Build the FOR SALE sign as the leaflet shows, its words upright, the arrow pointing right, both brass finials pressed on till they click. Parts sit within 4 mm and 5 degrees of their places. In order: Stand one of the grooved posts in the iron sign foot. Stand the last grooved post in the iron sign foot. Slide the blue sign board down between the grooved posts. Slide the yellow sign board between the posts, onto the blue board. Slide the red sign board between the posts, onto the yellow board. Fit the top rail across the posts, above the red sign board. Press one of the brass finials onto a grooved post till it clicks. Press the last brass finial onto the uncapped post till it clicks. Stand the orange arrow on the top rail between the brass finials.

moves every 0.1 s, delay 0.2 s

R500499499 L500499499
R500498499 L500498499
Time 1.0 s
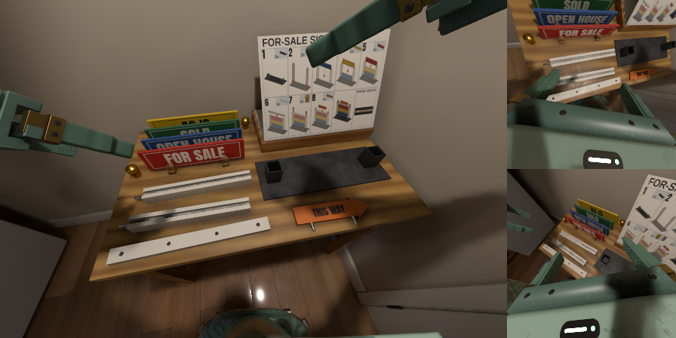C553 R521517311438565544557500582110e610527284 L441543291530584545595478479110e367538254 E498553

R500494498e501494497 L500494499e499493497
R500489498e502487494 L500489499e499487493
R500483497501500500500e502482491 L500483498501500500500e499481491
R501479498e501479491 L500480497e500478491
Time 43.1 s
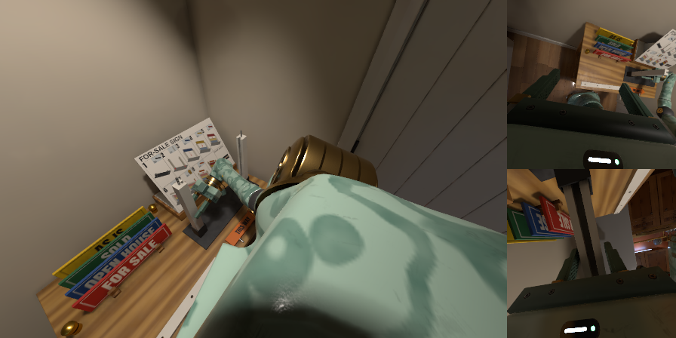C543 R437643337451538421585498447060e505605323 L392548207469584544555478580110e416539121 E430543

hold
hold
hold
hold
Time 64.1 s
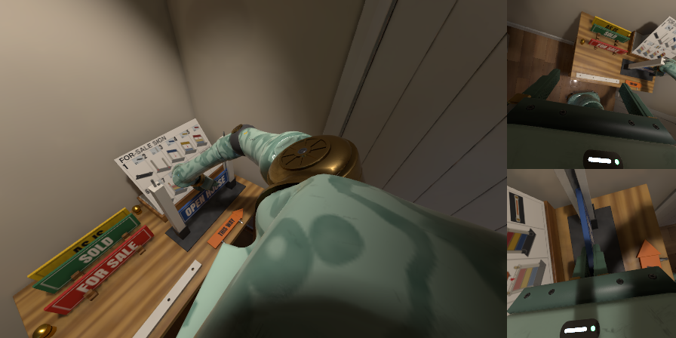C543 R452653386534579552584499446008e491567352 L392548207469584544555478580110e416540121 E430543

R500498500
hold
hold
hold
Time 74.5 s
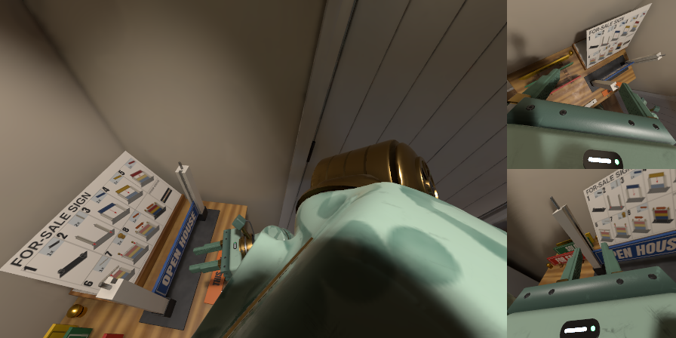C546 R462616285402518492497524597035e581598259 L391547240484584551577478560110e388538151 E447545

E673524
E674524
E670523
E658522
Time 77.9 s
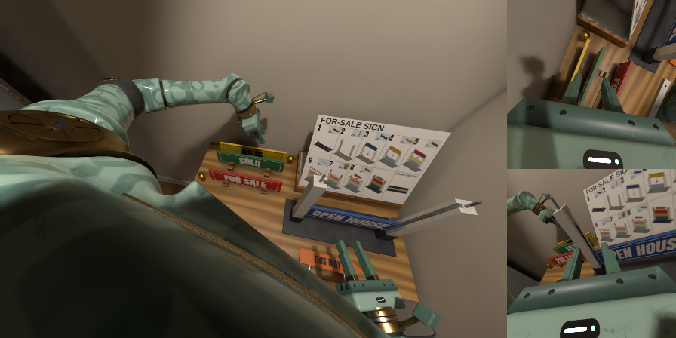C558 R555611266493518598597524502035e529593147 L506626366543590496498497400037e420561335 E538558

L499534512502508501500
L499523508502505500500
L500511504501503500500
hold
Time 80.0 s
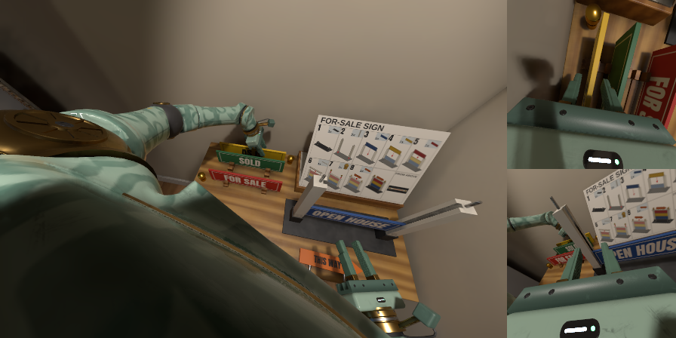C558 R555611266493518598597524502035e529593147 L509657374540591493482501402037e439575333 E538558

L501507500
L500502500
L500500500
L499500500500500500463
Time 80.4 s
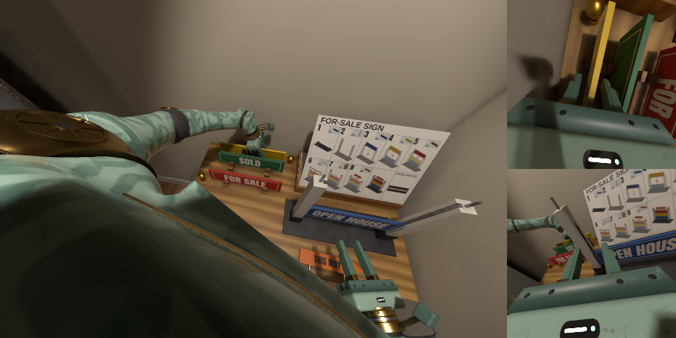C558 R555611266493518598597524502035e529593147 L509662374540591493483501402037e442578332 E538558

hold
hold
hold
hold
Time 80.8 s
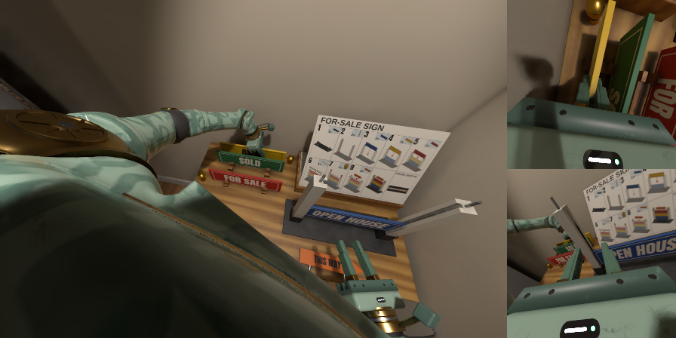C558 R555611266493518598597524502035e529593147 L509662374540591493483501402008e442578332 E538558

hold
L501487500
L500474500
L500460501
L499454500
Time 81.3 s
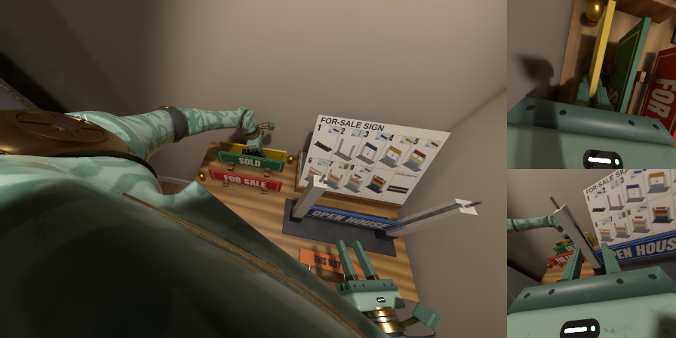C558 R555611266493518598597524502035e529593147 L510659374541591494483501401008e441577332 E538558

L500450500500500500500
L500450500
L500449500
L500452500
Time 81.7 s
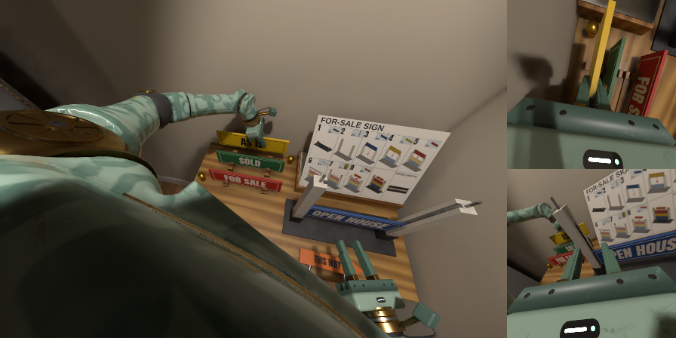C558 R555611266493518598597524502035e529593147 L510640374541591494483501401008e433569336 E538558

L500460500
L501472500
L500485500
hold
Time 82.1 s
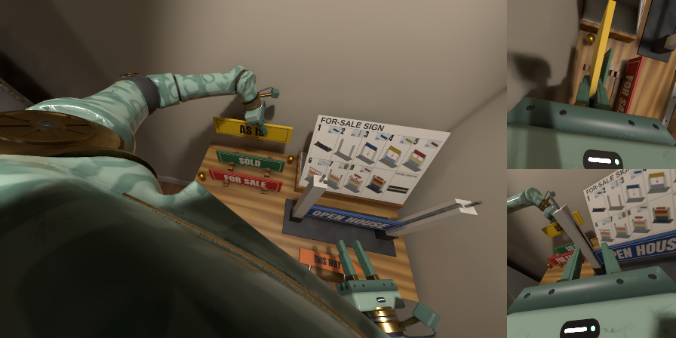C558 R555611266493518598597524502035e529593147 L509622374541591494483501402008e428560338 E538558

L500499500
hold
hold
B496496500
B489489500
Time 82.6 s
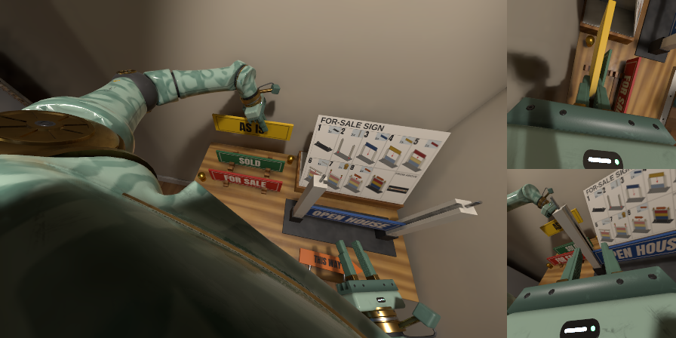C558 R555611266493518598597524502035e529593147 L510620374541591493483501402008e427558339 E538558

B481481500
B475475500
B470470500
B467467500
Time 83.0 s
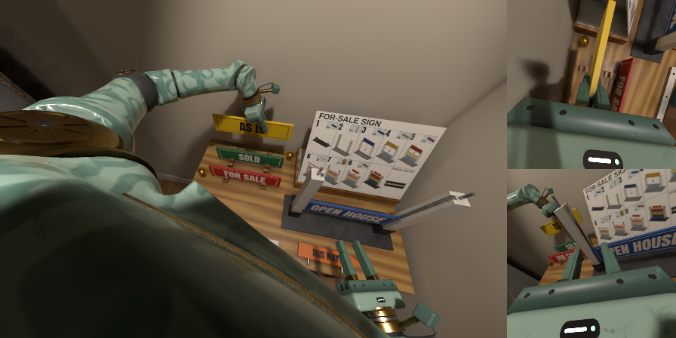C558 R555611266493518598597524502035e528593149 L510620374541591493482501402008e427558340 E538558

B467467501
B470469501
B473472500
B479478500
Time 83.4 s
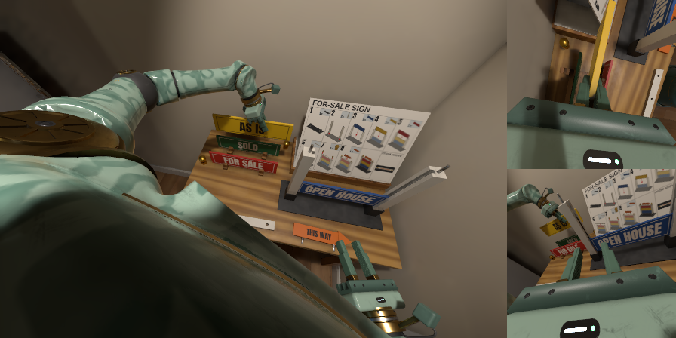C558 R555611266493518598597524502035e528593150 L510620374541591494483501402008e427558341 E538558

B486486500
hold
hold
hold
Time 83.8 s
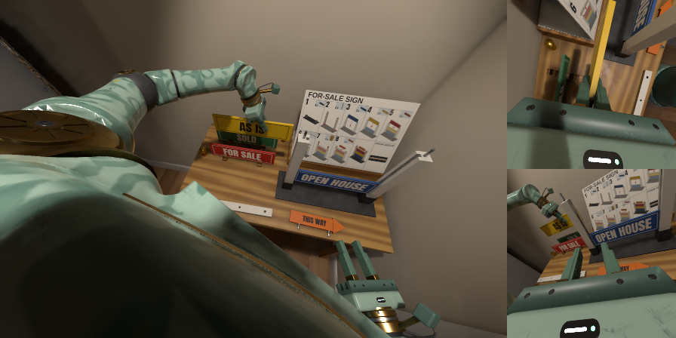C558 R555611266493518598597524502035e528593148 L510620374541591494483501402008e427559340 E538558

hold
hold
hold
hold
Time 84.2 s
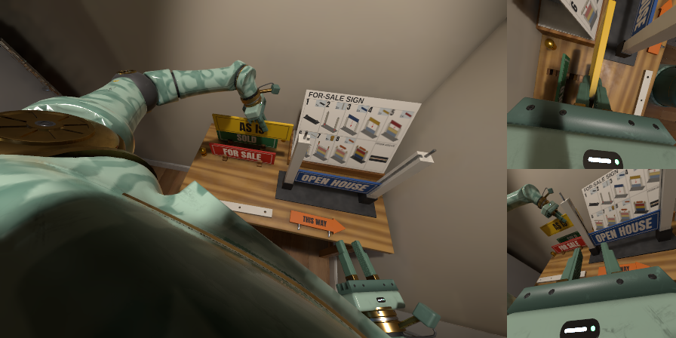C558 R555611266493518598597524502035e529593147 L510620374541591493483501402008e427558339 E538558

hold
hold
hold
L509493494
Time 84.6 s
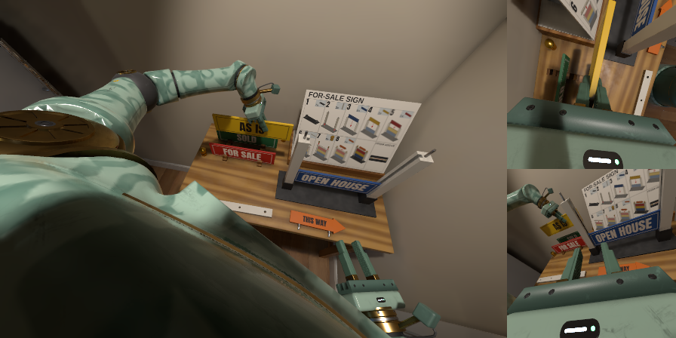C558 R555611266493518598597524502035e529593147 L510620374541591493483501402008e427558338 E538558

L519485489
L530477482
L536473478
L540470476
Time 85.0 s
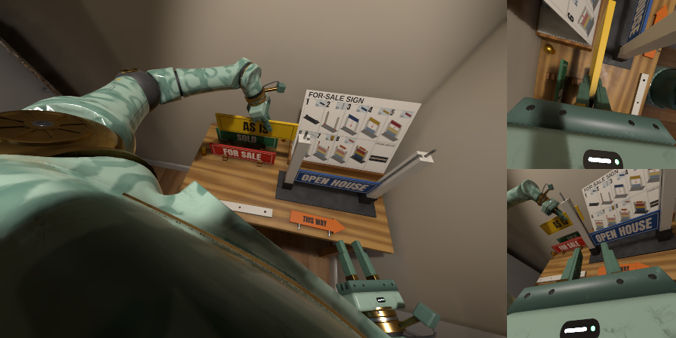C558 R555611266493518598597524502035e529593147 L513617372541591493483501402008e429558339 E538558

L542468476
L543468475
L542468475
L542468474500501500500
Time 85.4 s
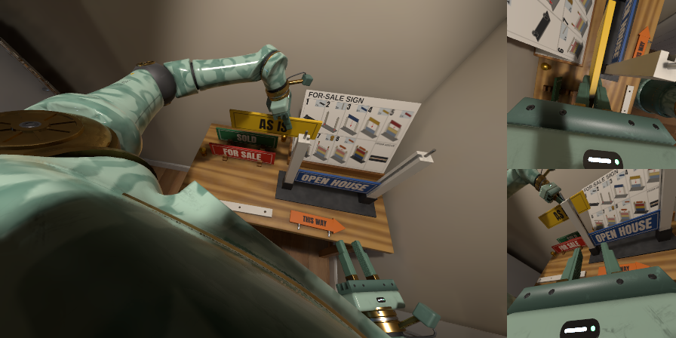C558 R555611266493518598597524502035e529593147 L532604361541591493482500402008e439556342 E538558

L542468474
L542469475
L543468475
L543468475
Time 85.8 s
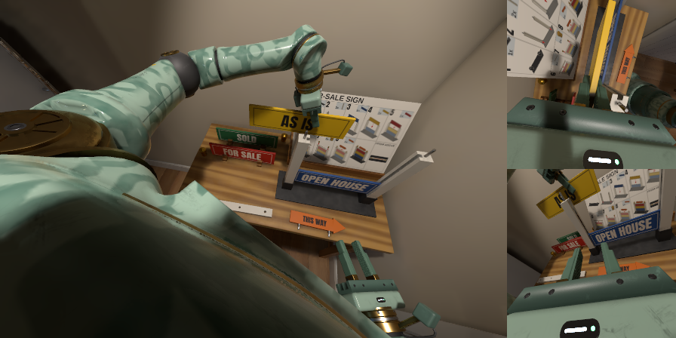C558 R555611266493518598597524502035e529593147 L549591350540591493482500402008e454551344 E538558

L542468474
L541469475
L542469475
L543469474500500500500
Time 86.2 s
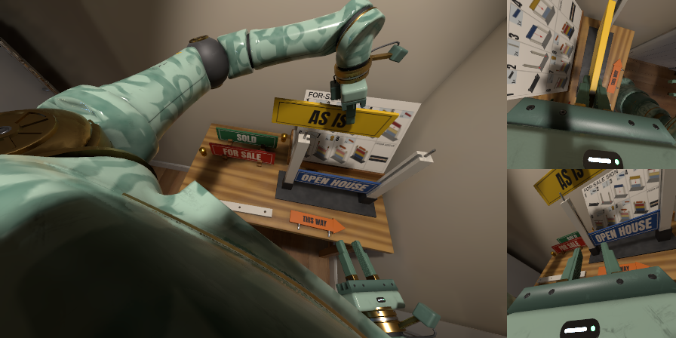C558 R555611266493518598597524502035e529593147 L567578340540591492481500402008e472544342 E538558

L542473474
L538487477
L530503481
L518516489
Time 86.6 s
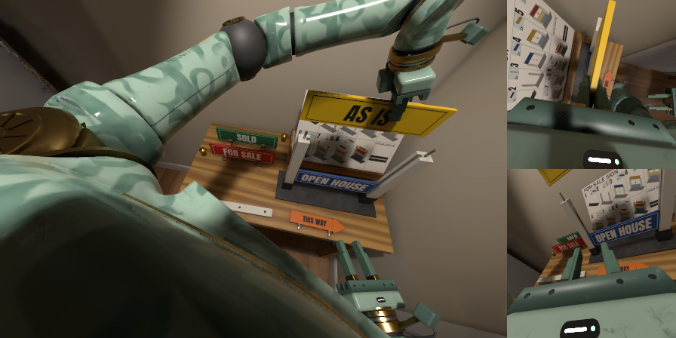C558 R555611266493518598597524502035e528593147 L585567330540591492481499402008e491535335 E538558

L506520497500501500500
L499514500
L498504500500500500500
L499500499
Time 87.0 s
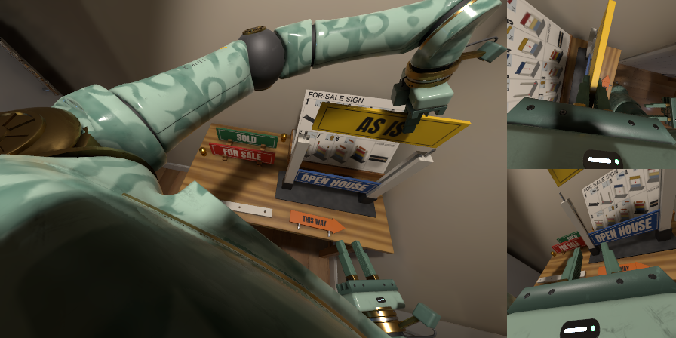C558 R555611266493518598597524502035e528593147 L592572326540591492481499402008e499536329 E538558

hold
hold
hold
Le501503499
L499499500
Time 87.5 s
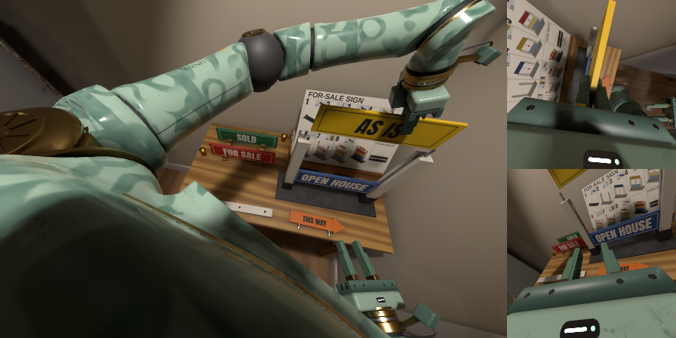C558 R555611266493518598597524502035e529593147 L592573326540591492481499402008e499537329 E538558

hold
hold
L500508501
L501516502
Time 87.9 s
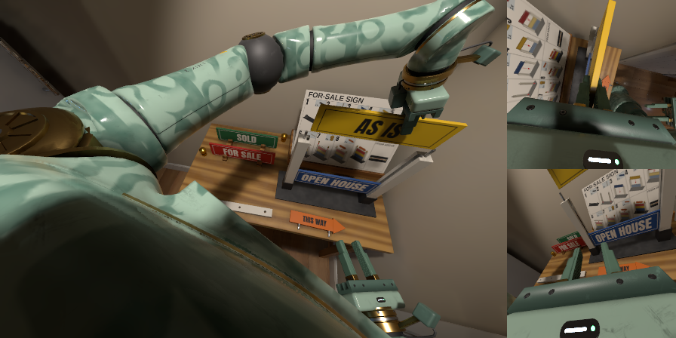C558 R555611266493518598597524502035e529593147 L591574326540591492481499402008e499538329 E538558

L501519502
L500516501
L500513500
L500511500
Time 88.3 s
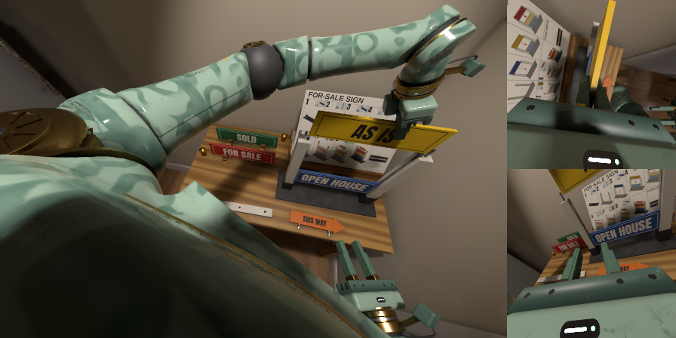C558 R555611266493518598597524502035e529593147 L592580327540591492481499402008e499541329 E538558

L500509500
L499508500
hold
L499501499
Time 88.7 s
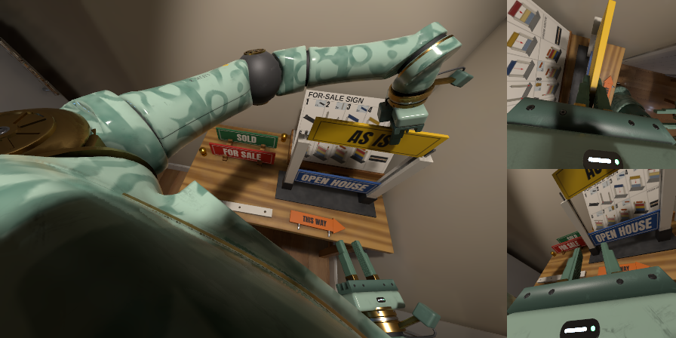C558 R555611266493518598597524502035e529593147 L592585327540591492481499402008e499544328 E538558

L500499499
L500499499500500500500
L500501500
L499511500
L499523499
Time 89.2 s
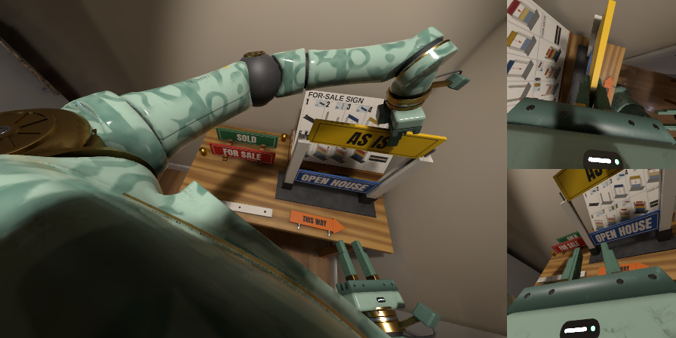C558 R555611266493518598597524502035e529593147 L592586327540591492481499402008e498545328 E538558

L500536499
L500543500
L500547500
L500548499
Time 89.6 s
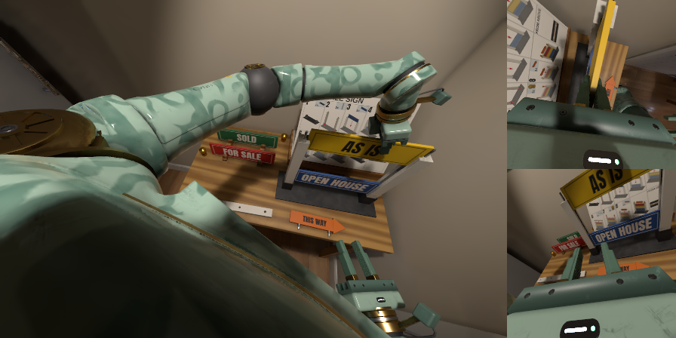C558 R555611266493518598597524502035e529593147 L592597327540591492481499402008e498550328 E538558

L500545499
L500541499
L499531499500500500500
L499522500
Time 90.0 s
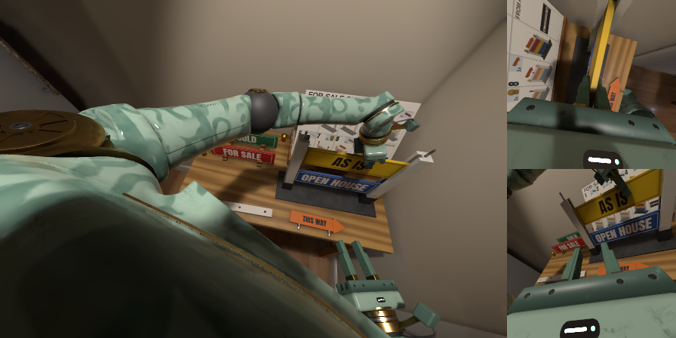C558 R555611266493518598597524502035e529593147 L592617327540591492481499402008e499559323 E538558

L500514500
L500511500
L499506500
hold
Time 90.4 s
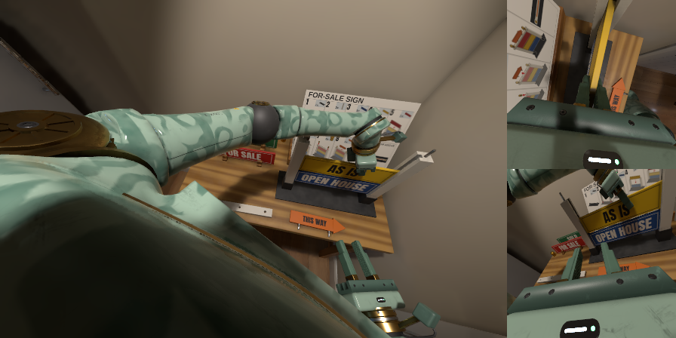C558 R555611266493518598597524502035e529593147 L592626327540591492481499402008e500564320 E538558

hold
hold
L500500500500500500527
hold
hold
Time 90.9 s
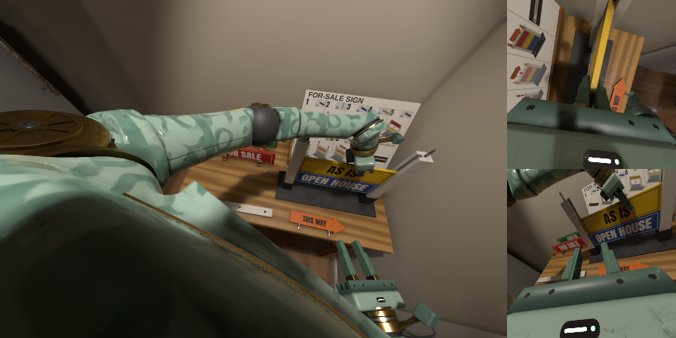C558 R555611266493518598597524502035e529593147 L592627327540591492481499402008e500565319 E538558

hold
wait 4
L500487499e498499503
L500475499
L499464498
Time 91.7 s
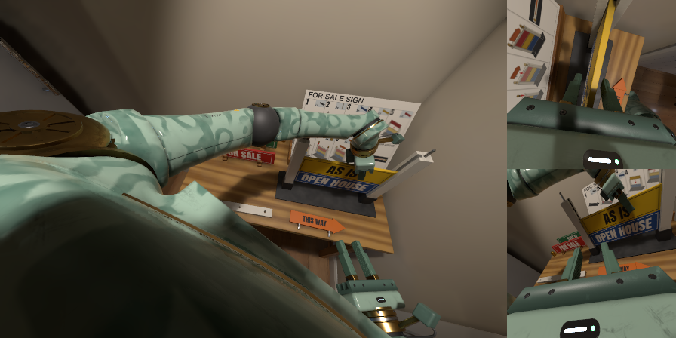C558 R555611266493518598597524502035e529593147 L592627327540591492481499402035e500565319 E538558

L498462492
L494471474
L490486456
L485494448
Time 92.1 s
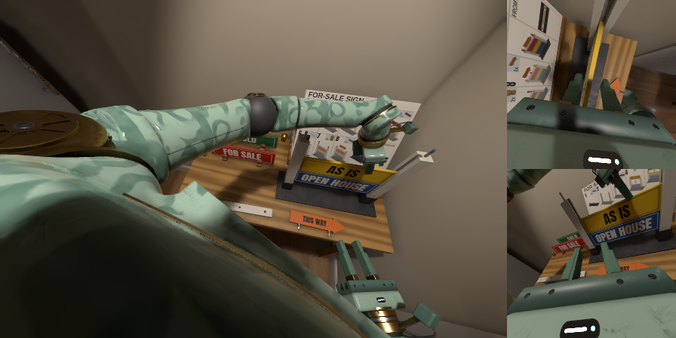C558 R555611266493518598597524502035e529593147 L592616326540591492481500402035e498561323 E538558

L479497448499500499500
L468502458499500498500
L457507470499500497500
L449510486499500496500e454521516
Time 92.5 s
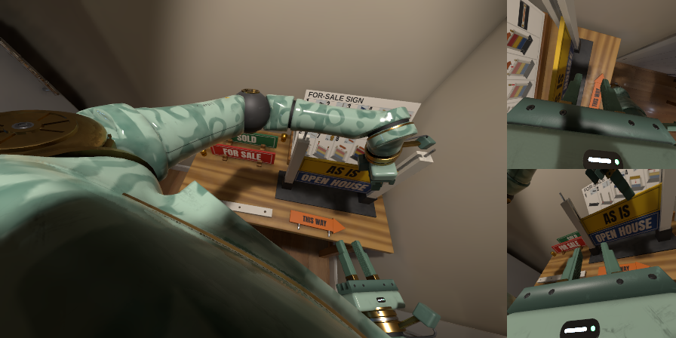C558 R555611266493518598597524502035e529593147 L587610306541591492481500402035e494562326 E538558

L445512497498500495500
L445513504498500495500
L446513506498501496500
L446513506499501496500
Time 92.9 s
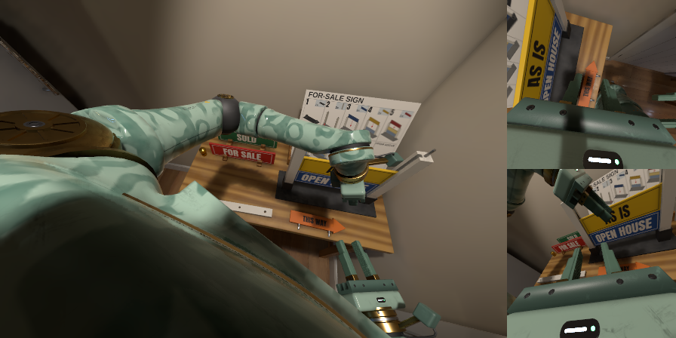C558 R555611266493518598597524502035e529593147 L567613298546588491482500402035e476569332 E538558

L445514507499500495500
L445514508499500495500
L446513509498500496500
L449513513498500496500
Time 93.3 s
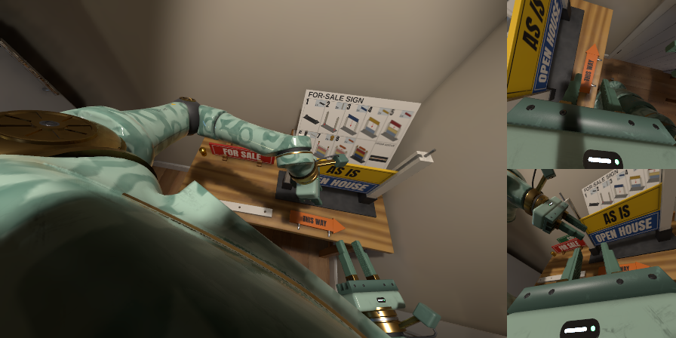C558 R555611266493518598597524502035e529593147 L544619301552585490481500402035e450574335 E538558

L451515519499500495500
L456515529499501495500
L462515536499501495500
L470514543498501495500
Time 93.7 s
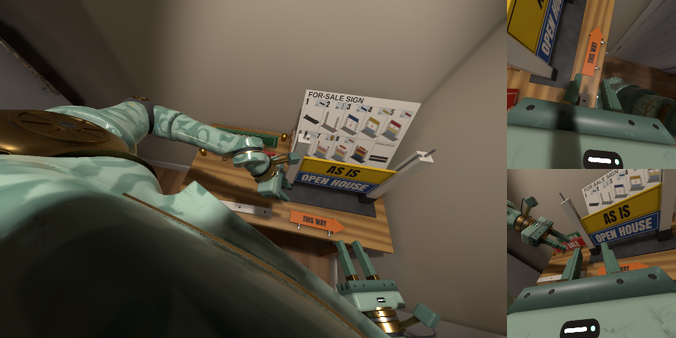C558 R555611266493518598597524502035e529593147 L523624306558581489481500402035e422570332 E538558

L477514547498500495500
L480513551499500495500
L482512551499500495500
L482512552499500495500
